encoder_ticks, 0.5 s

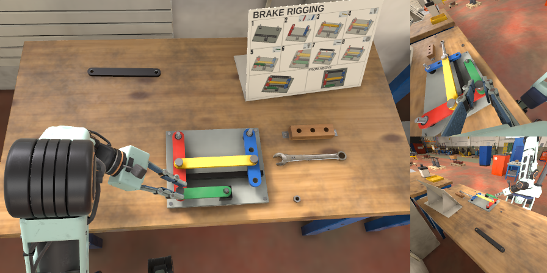R joints 30 31 25 129 -66 69 -19, 305 -243 946, -32 -70 -64, -91 41 0, 22. Torso joints 363. Base. Camera 76 -222 1812, 38 -14 -91, -23 -97 5
2388,2401,2336,3519,1294,2839,1832,22,363,0,0,2048

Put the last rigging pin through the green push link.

2395,2426,2342,3518,1277,2836,1856,0,364,0,0,2048
